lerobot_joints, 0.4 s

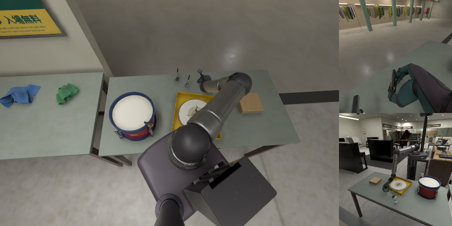R joints 73 99 33 63 2 -25 8, 500 -501 77, 61 4 -79, 3 -100 -2, 30, tips 15 24 124, 24 69 125, 7 69 125, -10 43 56, -22 42 51. Torso joints 875. Base. Head -33 63. Camera -5 116 1020, 37 -24 -90, -54 -84 0
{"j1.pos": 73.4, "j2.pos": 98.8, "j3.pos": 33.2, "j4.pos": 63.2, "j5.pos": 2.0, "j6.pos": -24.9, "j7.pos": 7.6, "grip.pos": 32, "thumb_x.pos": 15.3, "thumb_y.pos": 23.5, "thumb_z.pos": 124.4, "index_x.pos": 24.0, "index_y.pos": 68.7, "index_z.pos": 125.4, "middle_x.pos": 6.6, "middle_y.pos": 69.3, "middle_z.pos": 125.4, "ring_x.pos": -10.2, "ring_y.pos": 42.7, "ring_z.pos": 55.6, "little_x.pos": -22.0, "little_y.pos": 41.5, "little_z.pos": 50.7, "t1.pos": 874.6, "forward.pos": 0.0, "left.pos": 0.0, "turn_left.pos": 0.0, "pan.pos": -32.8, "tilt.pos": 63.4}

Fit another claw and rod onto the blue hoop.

{"j1.pos": 73.6, "j2.pos": 96.0, "j3.pos": 32.7, "j4.pos": 66.0, "j5.pos": 3.6, "j6.pos": -25.3, "j7.pos": 7.4, "grip.pos": 16, "thumb_x.pos": 17.1, "thumb_y.pos": 41.4, "thumb_z.pos": 120.3, "index_x.pos": 22.8, "index_y.pos": 59.4, "index_z.pos": 123.2, "middle_x.pos": 6.2, "middle_y.pos": 61.0, "middle_z.pos": 122.9, "ring_x.pos": -10.7, "ring_y.pos": 42.2, "ring_z.pos": 55.8, "little_x.pos": -21.6, "little_y.pos": 41.5, "little_z.pos": 50.6, "t1.pos": 874.6, "forward.pos": -0.1, "left.pos": 0.1, "turn_left.pos": 0.0, "pan.pos": -32.7, "tilt.pos": 63.4}
